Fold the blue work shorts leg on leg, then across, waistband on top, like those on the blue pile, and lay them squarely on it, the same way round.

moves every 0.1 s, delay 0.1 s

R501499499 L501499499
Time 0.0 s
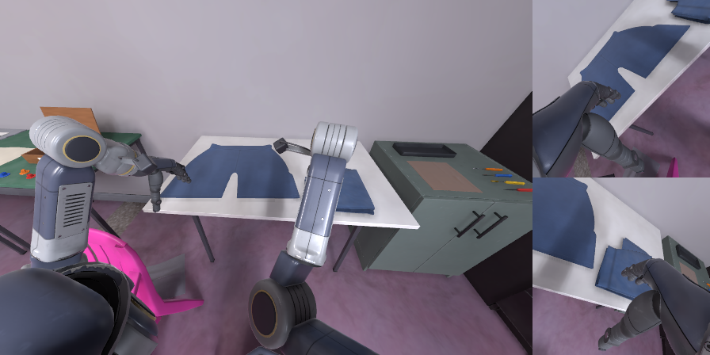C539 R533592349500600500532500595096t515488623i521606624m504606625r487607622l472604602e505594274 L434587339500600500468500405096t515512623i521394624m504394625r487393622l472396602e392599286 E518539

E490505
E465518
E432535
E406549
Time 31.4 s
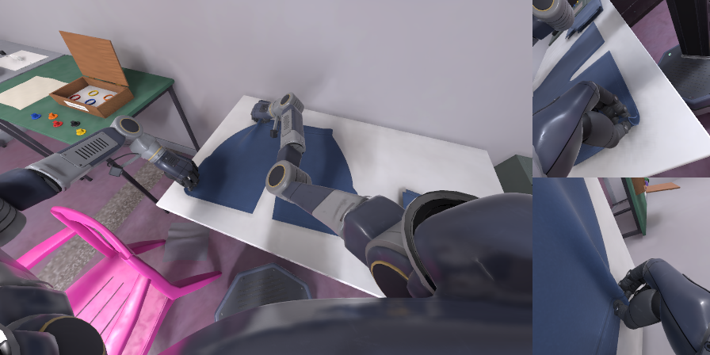C556 R493636418502585552406484530004t515542621i521561624m504561624r487560622l472562610e513600310 L430636330505600498405505531000t517456622i523443625m504446624r488449622l473447609e383567272 E485556

R502501499500500501500t503517492i499487495m500494498
R502501499t503518492i499486495r500498500l500498500
R503501499m500494498r500498500
R503501499l500498500
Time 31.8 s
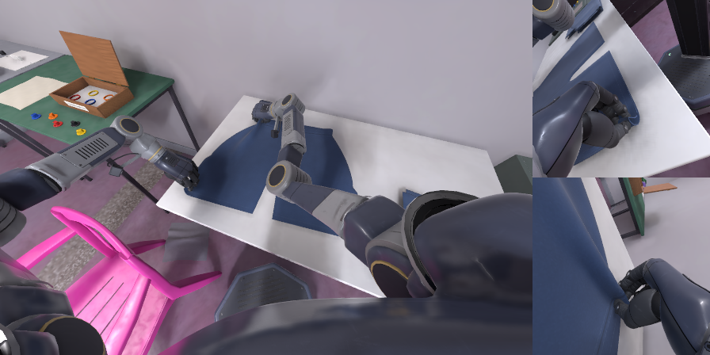C556 R494636418500585552406482530002t515544621i521560624m504560624r487558622l472560610e513600310 L430636330505600498405505531000t517456622i523443625m504446624r488449622l473447609e383567272 E485556

Rt503519491i499485495m500493498r500498500
R503502499
Ri499484495m501492498l500499500
Rm501492497r500499500l500498500
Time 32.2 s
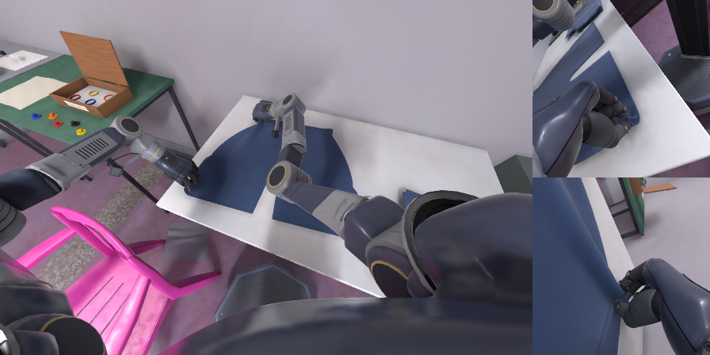C556 R494636418500585552406482530001t515544621i521560625m504560625r487556622l472558610e513600310 L430636330505600498405505531000t517456622i523443625m504446624r488449622l473447609e383567272 E485556

Rt504520490i499483494
Rm500492497r500498500
R501502499500500499500t503521490
hold
Ri498483494l500499500
Rt503522490m501491497
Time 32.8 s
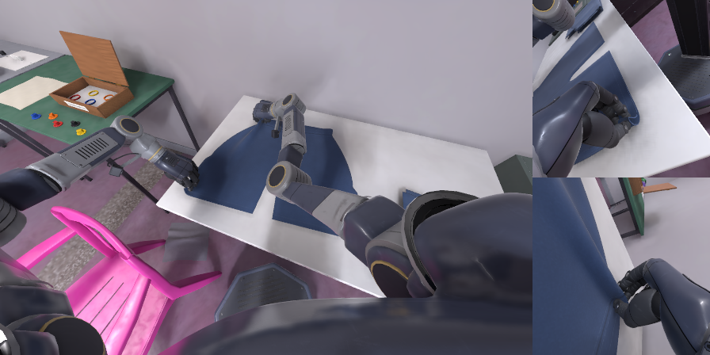C556 R494636418500585552406482530001t515543622i522559625m504559625r487554622l472555610e513600310 L430636330505600498405505531000t517456622i523444625m504446624r488449622l473447609e383567272 E485556

hold
Ri498483493m501491496r500499499
Rt503523489i498482493r500498499l500499500 L501500499
R502501499m500490496 L501497499501500501500
R502498499500500500500 L501492499
R502495499 L502486499500500501500e499489499
R503491499501500501500 L503481499500499502500e500485502
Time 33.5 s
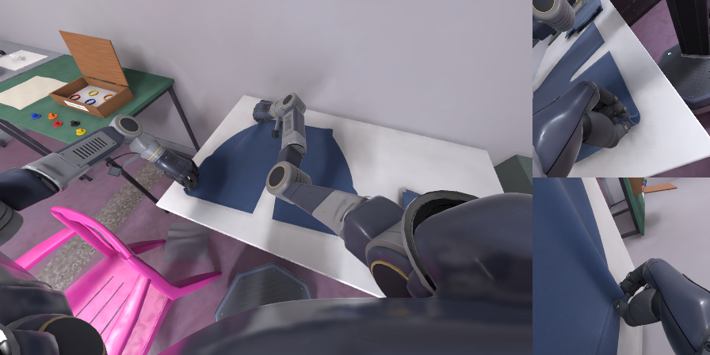C556 R494636417500585552406482530001t514543622i520559625m504558626r487552621l472554610e513600310 L430635330504600499405504531000t517456622i523443625m504447624r488449622l473447609e383566272 E485556

R503489499l501499500 L504477498e499485499
R503488499500500501500t504524488i500482493 L505475497501500501500
R504488498500500501500 L507473497501500502500
R505487498501500502500 L509472496500500502500
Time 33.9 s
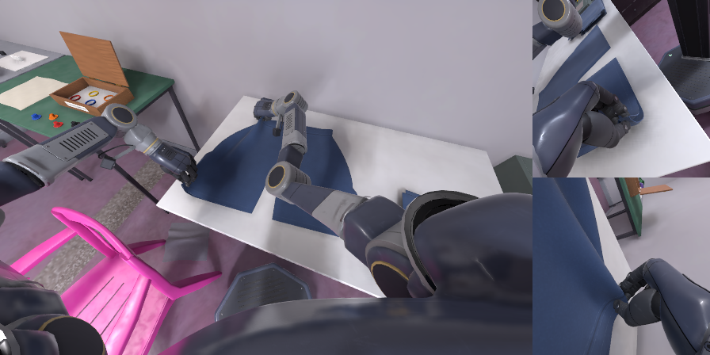C556 R495633417499585553406481530001t514543622i519559625m503558626r487552621l473554610e513600310 L431626329502600500405502531000t517456622i523443625m504447624r488449622l473447609e382560271 E485556

R505487498 L511471496500500502500e502481501
R506487498500500501500e497496503 L512472496501500502500
R507487498500500501500 L513474496501500502500
R506489498i501481493 L512477495
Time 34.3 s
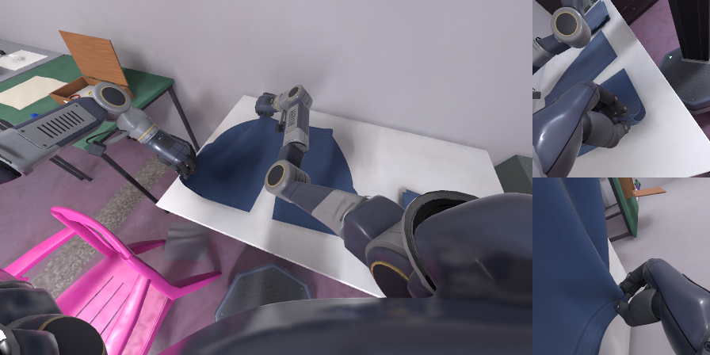C556 R497626416498585553407479530001t514543622i519559626m503558626r487552621l473553610e512599310 L436613328498600501405498530000t517456622i523443625m504447624r488449622l473447609e382551270 E485556

R505493498500500501500 L510483496500500501500
R504495499 L507489497500500501500
Rt503525488m501490495r500499500 L504495498
Rt503525488
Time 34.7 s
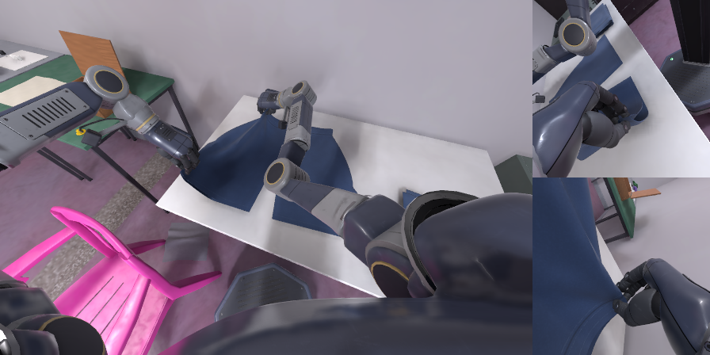C556 R499623416496585553407478529000t516542622i523558626m504558626r487552621l473553610e512598311 L440605327496600501405496530000t517456622i523443625m504447624r488449622l473447609e383547271 E485556

hold
Rl500499500
R501499499
hold
L500499500
hold
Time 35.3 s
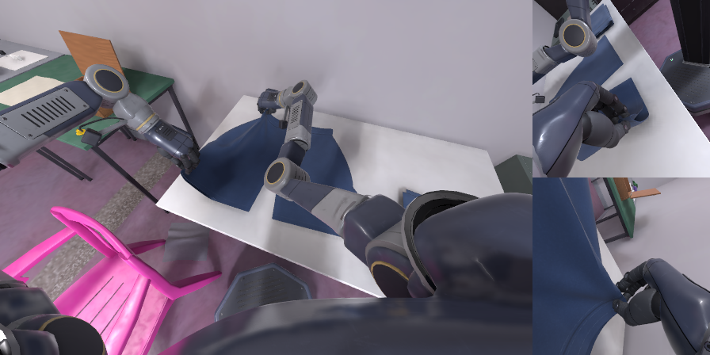C556 R499623416496585553407478530000t516543623i524558626m504558626r487551621l473552610e512598311 L440605327497600501405496530000t517456622i523443625m504447624r488449622l473447609e383547270 E485556

L500499499
hold
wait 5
Re508506500
Re515512500
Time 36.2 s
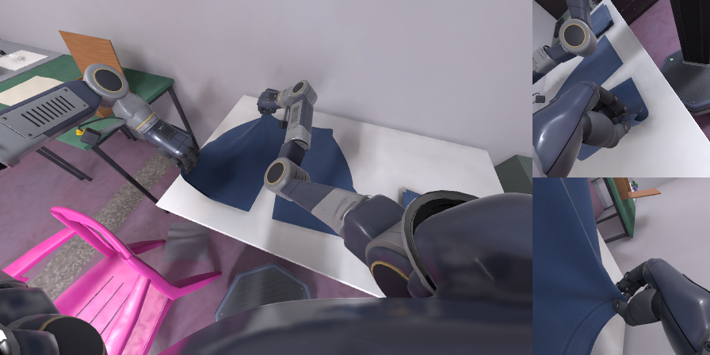C556 R499623416497585553407478530000t516543623i524558626m504558626r487551621l473552610e512598311 L440605327497600501405496530000t517456622i523443625m504447624r488449622l473447609e383547270 E485556

Re518513500
R501499499e518510501
Re519510501
Re519509501
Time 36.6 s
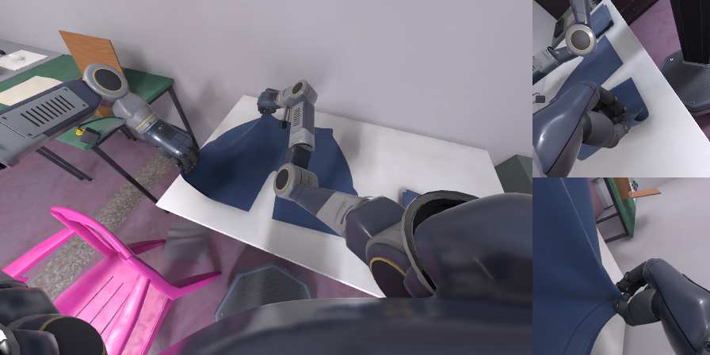C556 R499623416497585553407478530000t516543623i524558626m504558626r487551621l473552610e519603310 L440605327497600501405496530000t517456622i523443625m504447624r488449622l473447609e383547270 E485556

Re519507501
Re520506502
Re520505502
Re516503502
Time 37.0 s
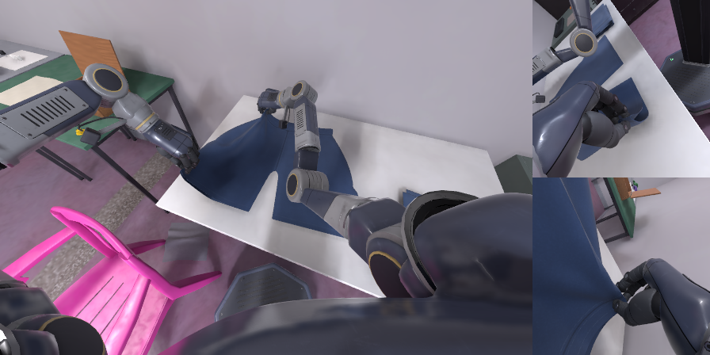C556 R499623416497585553407478530000t516543623i524558626m504558626r487551621l473552610e527607311 L440605327497600501405496530000t517456622i523443625m504447624r488449622l473447609e383547271 E485556

hold
hold
hold
hold
hold
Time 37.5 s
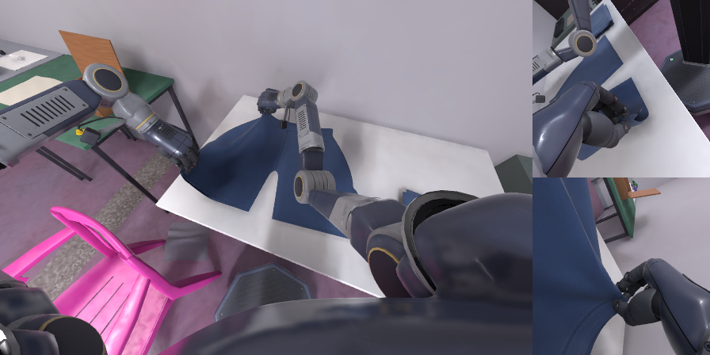C556 R499623416496585553407478530000t516543623i524558626m504558626r487551621l473552610e531608311 L440605327497600501405496530000t517456622i523443625m504447624r488449622l473447609e383547270 E485556

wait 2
R500498500
R500496501501500500500e506498502
R500494501502501500500e512499503
R500494501e516499504
R500495501501500501500e519498505
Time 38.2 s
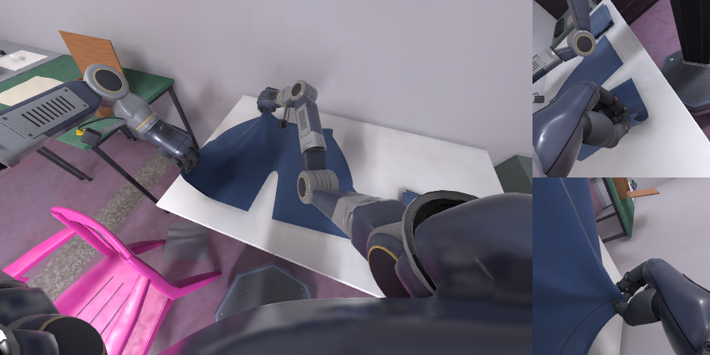C556 R499621417497584555407477530000t516543623i524558626m504558626r487551621l473552610e534608312 L440605327497600501405497530000t517456622i523443625m504447624r488449622l473447609e383548271 E485556

R500498501e520498505
R500501499500499500500e520497505
R500504498e519497504
R501505497499500500500e515497503
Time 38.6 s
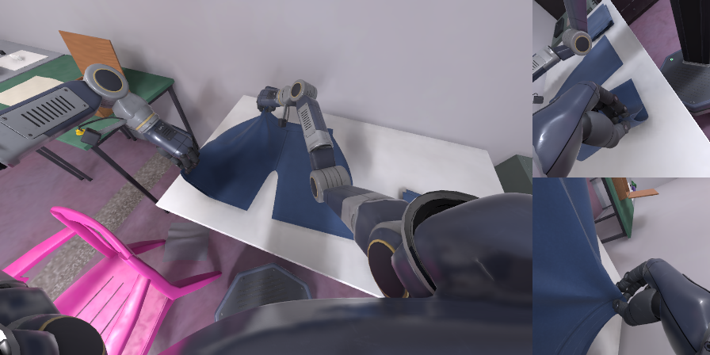C556 R499621417497584555407477529000t516543623i524558626m504558626r487551621l473552610e542608313 L440605327497600501405497530000t517456622i523443625m504447624r488449622l473447609e383548270 E485556

R501505497e510498502
R501502498499500500500e505498502
hold
R500499499
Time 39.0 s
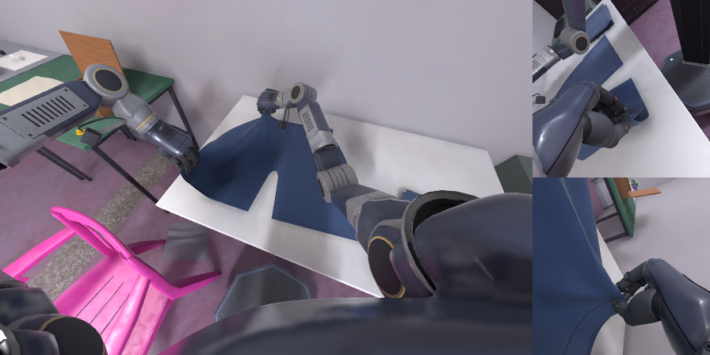C556 R499623416497585553407478530000t516543623i524558626m504558626r487551621l473552610e547607314 L440605327497600501405496530000t517456622i523443625m504447624r488449622l473447609e383547270 E485556

hold
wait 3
Re507496502
Re516493504
Re521491505
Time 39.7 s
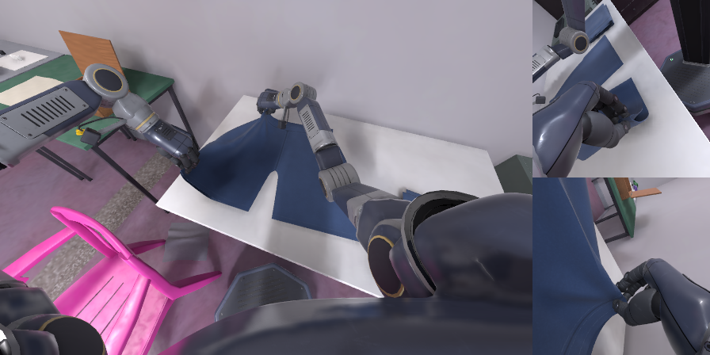C556 R499623416497585553407478530000t516543623i524558626m504558626r487551621l473552610e549607314 L440605327497600501405496530000t517456622i523443625m504447624r488449622l473447609e383548270 E485556

Re521489506
Re520487506
Re518485506
Re517484506
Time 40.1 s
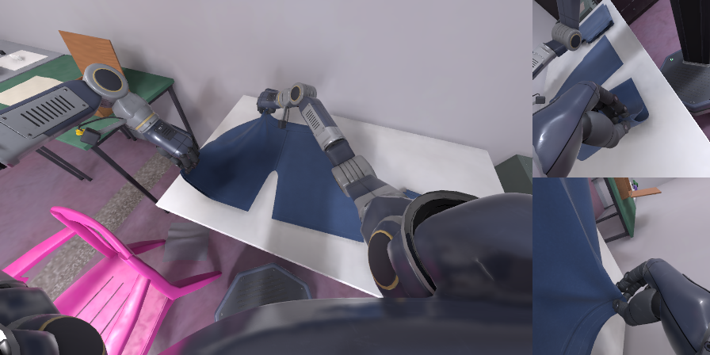C556 R499623416497585553407478530000t516543623i524558626m504558626r487551621l473552610e558602316 L440605327497600501405496530000t517456622i523443625m504447624r488449622l473447609e383547270 E485556

Re516483506
Re515482507
Re514480507
Re512479506
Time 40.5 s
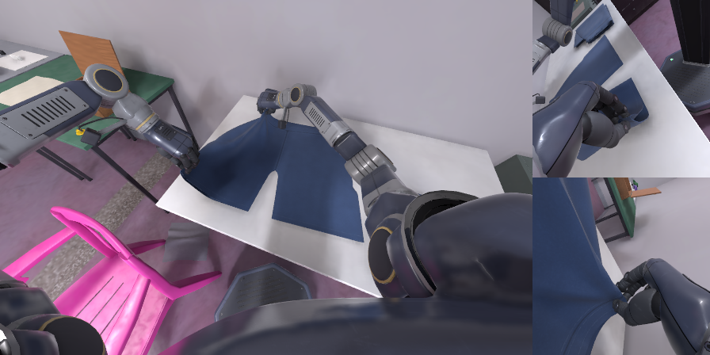C556 R499623416497585553407478530000t516543623i524558626m504558626r487551621l473552610e566595319 L440605327497600501405496530000t517456622i523443625m504447624r488449622l473447609e383547270 E485556

Re510478506
Re509478506
Re507478506
Re504478506
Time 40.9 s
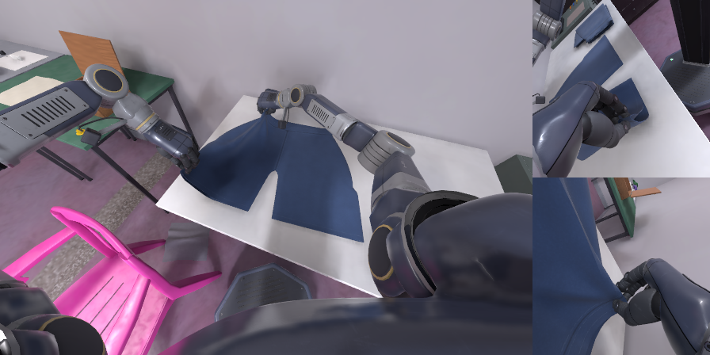C556 R499623416497585553407478530000t516543623i524558626m504558626r487551621l473552610e572585321 L440605327497600501405496530000t517456622i523443625m504447624r488449622l473447609e383547271 E485556

Re502477506
hold
hold
hold
